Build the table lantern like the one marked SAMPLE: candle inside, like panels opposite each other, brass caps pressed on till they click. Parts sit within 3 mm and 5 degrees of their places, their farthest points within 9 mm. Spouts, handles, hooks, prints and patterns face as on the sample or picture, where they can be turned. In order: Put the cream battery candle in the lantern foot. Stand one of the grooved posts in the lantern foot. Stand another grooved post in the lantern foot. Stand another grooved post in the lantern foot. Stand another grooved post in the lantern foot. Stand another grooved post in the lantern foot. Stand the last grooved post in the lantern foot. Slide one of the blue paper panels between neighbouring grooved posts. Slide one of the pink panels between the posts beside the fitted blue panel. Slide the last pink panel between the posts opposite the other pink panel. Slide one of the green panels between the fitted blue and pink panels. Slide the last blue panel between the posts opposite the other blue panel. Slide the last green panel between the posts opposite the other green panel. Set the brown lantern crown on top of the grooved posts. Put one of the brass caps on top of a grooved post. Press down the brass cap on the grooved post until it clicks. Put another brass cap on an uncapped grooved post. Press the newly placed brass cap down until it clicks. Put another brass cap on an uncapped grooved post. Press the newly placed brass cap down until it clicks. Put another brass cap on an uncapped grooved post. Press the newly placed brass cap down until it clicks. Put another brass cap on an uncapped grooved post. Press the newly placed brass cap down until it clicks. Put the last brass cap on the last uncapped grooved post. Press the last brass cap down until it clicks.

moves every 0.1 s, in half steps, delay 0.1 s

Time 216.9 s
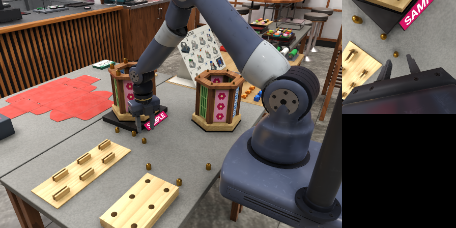C530 R474647468501600500586499550042e516518441

R495512496
R501508498500498500500
hold
R500500500500500500500
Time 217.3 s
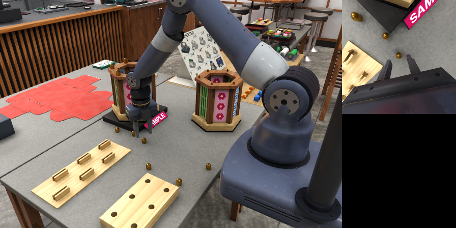C530 R473650467501600500586499551042e513521441

hold
R503498499
R503500499
R502508501
R502518501
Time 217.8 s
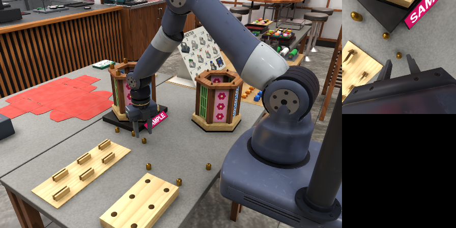C530 R473650467501600500586499551042e513521441

R502528501
R502532501
R502526501
R502514501
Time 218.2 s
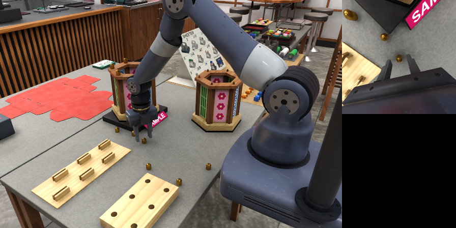C530 R473655467501600500586499551042e510526443

R503506499
hold
hold
R501498498500502500460
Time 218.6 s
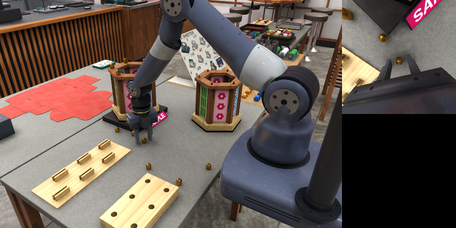C530 R473658467501600500586499551042e510527443

R501498498500502500460
R502498501500500500460
R502498501500500500467
hold
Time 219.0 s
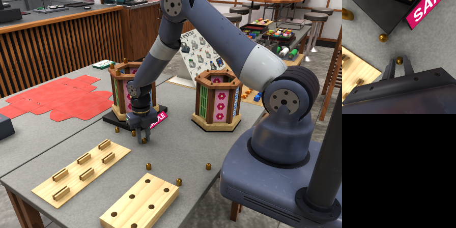C530 R473658467501600500587499550019e510527443

hold
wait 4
R504498500
hold
hold
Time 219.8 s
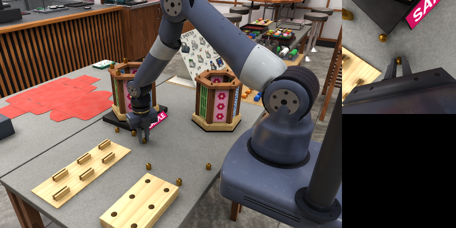C530 R473658467501600500587499550016e510527443

R502498501
hold
R502496501
R503482499
R504464500
R512436507
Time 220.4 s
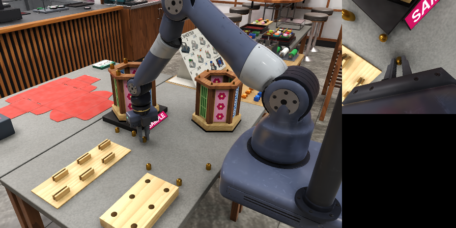C530 R473655467501600500587499550016e510526443

R523414517
R542412531
R556422543
R565432548
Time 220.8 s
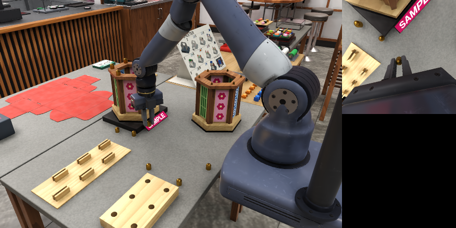C530 R480638472501600500587500550016e519514441

R570436552
R572436553500500500500
R572436553
R572436553
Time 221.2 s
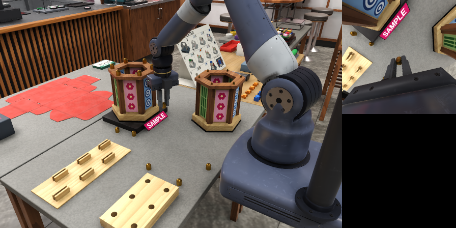C530 R494624484500600500587500550016e533505442

R572438553
R571436555
R570438552
R572436553
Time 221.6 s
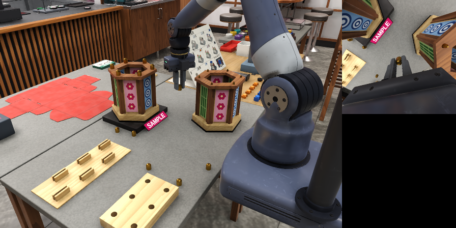C530 R510611496500600500587500550016e545498442

R570442552
R563458548
R556476543
R540496530
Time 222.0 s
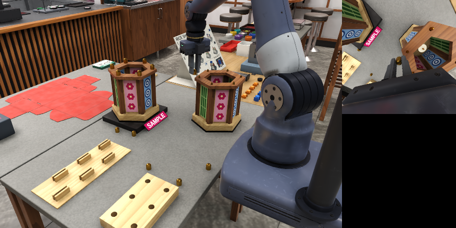C530 R524600507500600500587500550016e554495442

R523508517
R511510506
R504506501
hold
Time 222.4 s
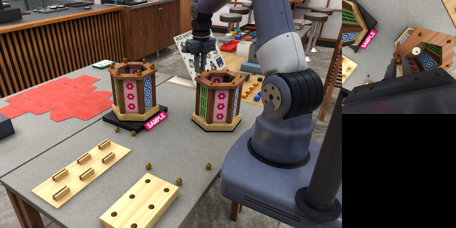C530 R529601510501600500587499550016e556496445

hold
R501500498
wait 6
R498504499
R498512499497502501500
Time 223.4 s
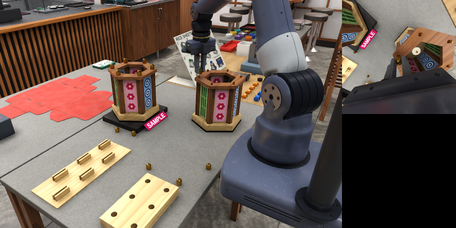C530 R529601510501600500587499550016e556497445

R498516499
R501516498500500500500
R501514498
R501508498
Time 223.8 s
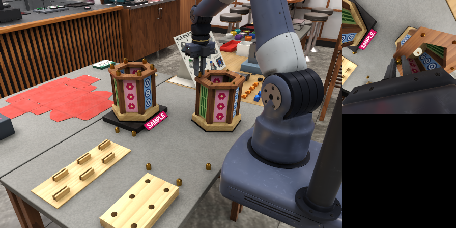C530 R528605510501600499587500550016e555498447

hold
R501500498
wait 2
R503498499500500500510
R503498499500500500508
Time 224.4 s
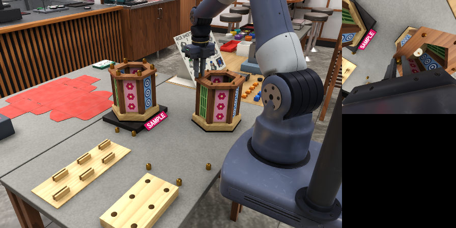C530 R528606510501600499587500550016e555498447

hold
hold
R500498500
R500488500
R501478498
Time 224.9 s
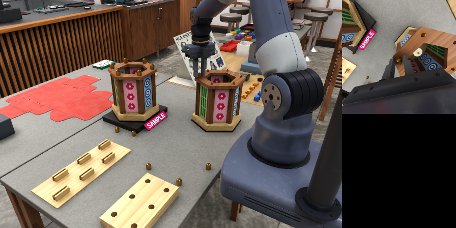C530 R528606510501600499587500550024e555498447

R501474498
R503476499
R503484499
hold
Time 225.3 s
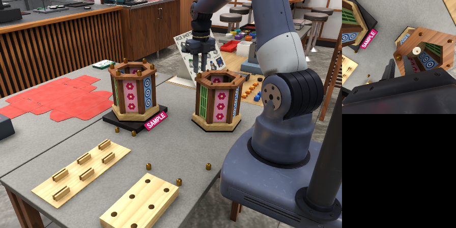C530 R528600510501600499587500550024e556497445

R500498500
R500498500500500500475
hold
hold
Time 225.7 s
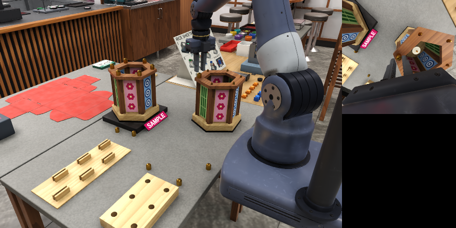C530 R528600510501600499587500550015e556496445

hold
hold
hold
R501502498
R501508498
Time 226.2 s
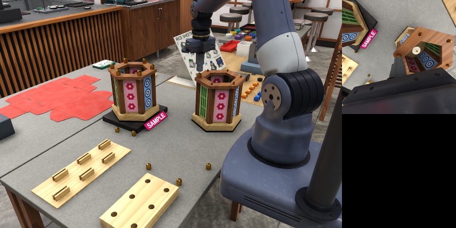C530 R528600510501600499587500550000e556496445

R501516498
R503520499
R503522499
R501528498
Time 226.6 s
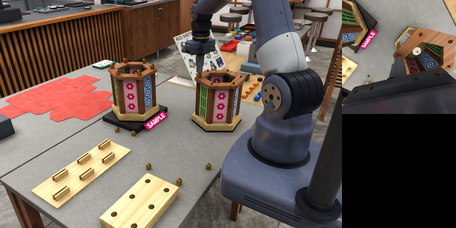C530 R528602510500600500587500550000e556497446

R501532496
hold
hold
R501512496
R500494494
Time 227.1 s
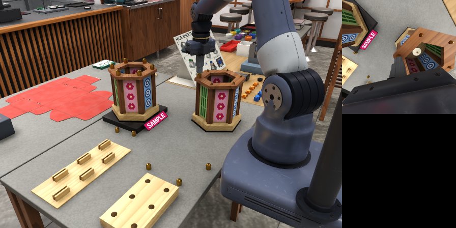C530 R528602510500600500587500550000e556497446

R495468485
R488450474500500500540
R477472455500500500540
R464510437500500500540
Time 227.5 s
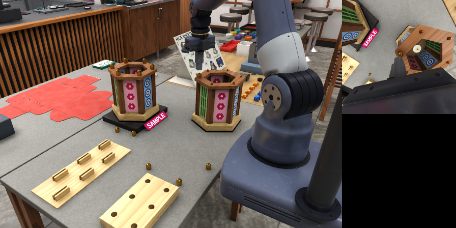C530 R527596507501600499587500549002e557495442

R455536423
R452548418
R453554416
R453556416
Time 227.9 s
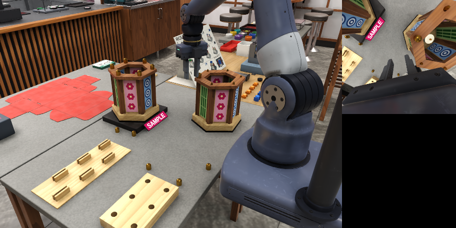C530 R518602492501600499587500549038e553492436

R454556418
R453558416
R454556418
R454556418
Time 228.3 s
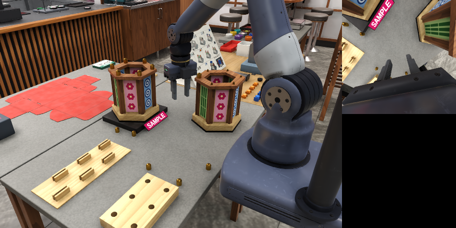C530 R507615474501600499587499549042e545494433

R452556418
R452556418
R454556418
R455558416
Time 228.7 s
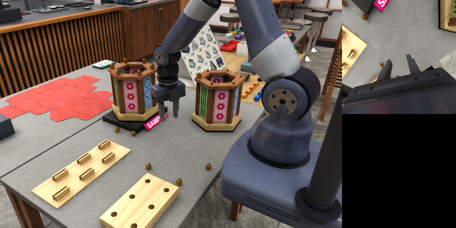C530 R497627456501600499587500549042e534498430

R454556418
R453556420500500500500
R460552431
R467546440
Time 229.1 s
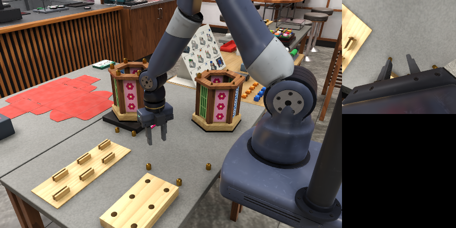C530 R487640438501600500587499549042e520505424

R478534462
R490524481
R498514493
R501508496
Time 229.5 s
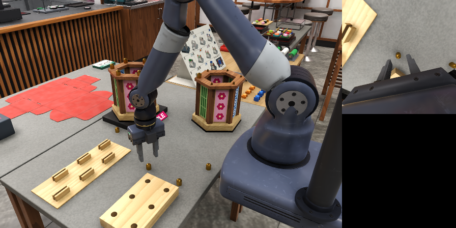C530 R481648429501600499587499549042e511512420

hold
R502500501
hold
hold
R501510503
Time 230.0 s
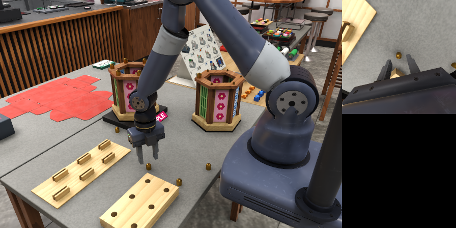C530 R481650428501600499587500549042e511513420

R499522502
R499530502
R500532500
R502526501
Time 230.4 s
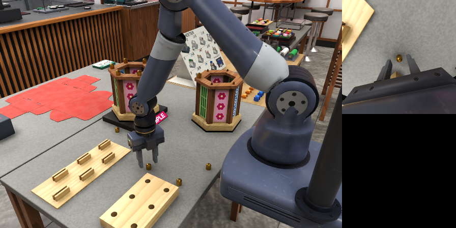C530 R481655429501600499587499549042e508516421

R502516501
R502506501
hold
R502500501501500503460
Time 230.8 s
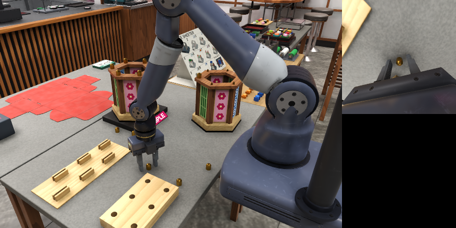C530 R481658429501600499587499549042e505519422

R502500501501500503460
R503498499500500500463
hold
R502498501
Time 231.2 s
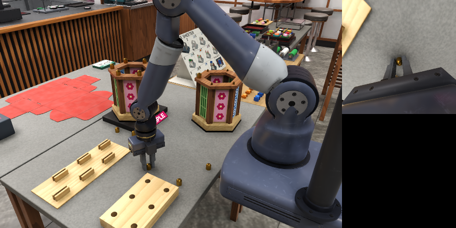C530 R481658429500600500587500549017e505519421

hold
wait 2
R502482501
R504462501
R511434511
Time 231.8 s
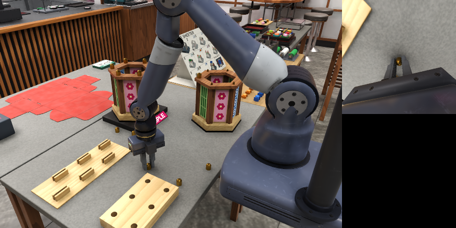C530 R481657429501600500587500549017e506518421

R523416524
R540418541
R555428557
R564438567
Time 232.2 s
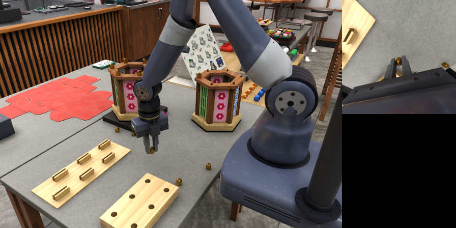C530 R485641434500600500587500549017e518506422

R565444570
R566448568
R567446571
R567448571
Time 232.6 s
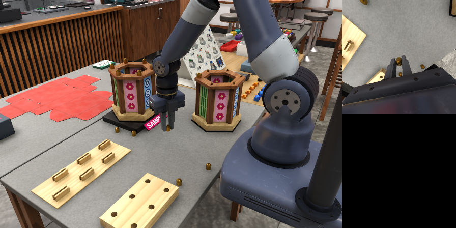C530 R499629449500600499587500549017e534496427

R567446572
R565446570
R565446570
R564448569
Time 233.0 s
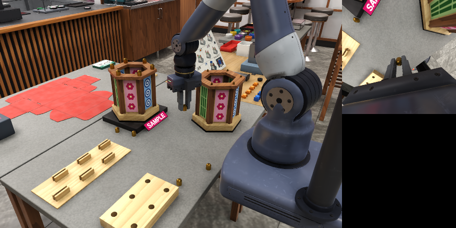C530 R514617464500600499587500549017e549491428

R565446572
R565446572
R565450572
R559462565
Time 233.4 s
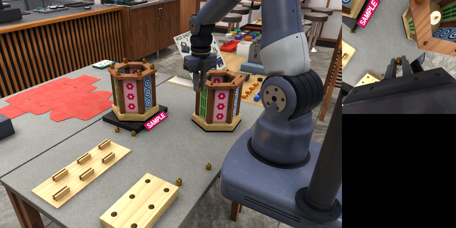C530 R527605479500600500587500549017e559488428

R548478553
R532496534
R520506520
R509508510
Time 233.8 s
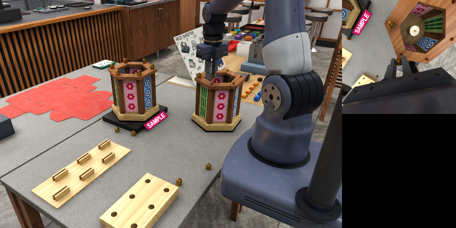C530 R538600491500600500587500549017e563488430

R503506503
R500504500
hold
hold
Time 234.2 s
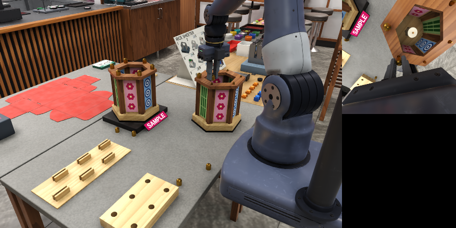C530 R539602492501600500587499549017e563489432

hold
hold
hold
hold
R498500499
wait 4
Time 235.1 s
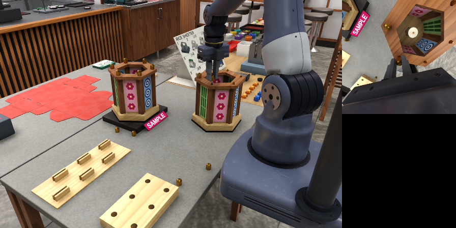C530 R539602492501600500587499549017e563489432

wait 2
R501504498
R501510498
R503516499
R503516499
R503512499
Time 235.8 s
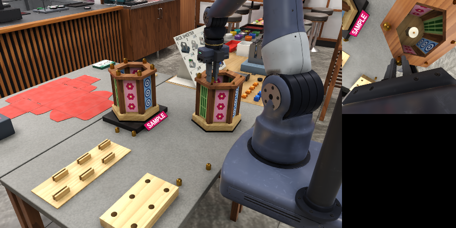C530 R539604492501600500587499549017e562489433

R501508498
hold
hold
hold
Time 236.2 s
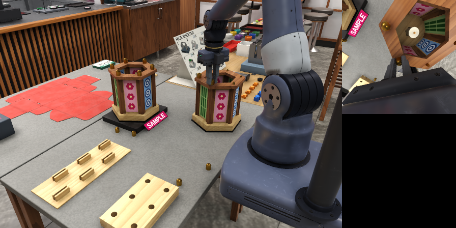C530 R539606492501600500587499549017e562490434

R503500499500500500510
R503500499500500500508
hold
hold
R500492500
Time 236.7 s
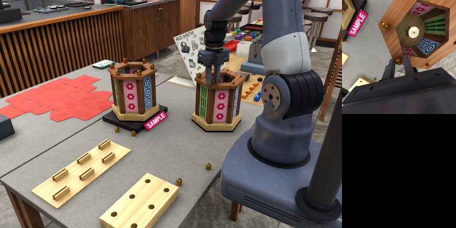C530 R539606492501600500587499549025e562490434

R501482498
R501474498
R501472498
R500478500
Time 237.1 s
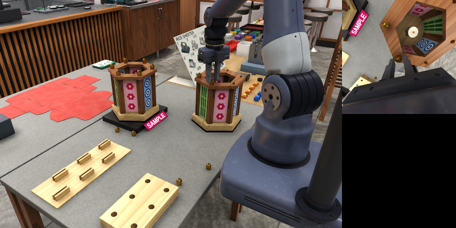C530 R539603492501600500587499549025e563489432

R501488498
hold
R500500500
R500500500500500500475
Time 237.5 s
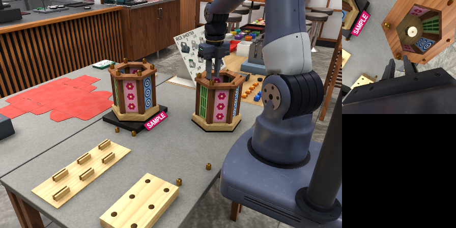C530 R539600491501600500587499549025e563488430

hold
hold
hold
hold
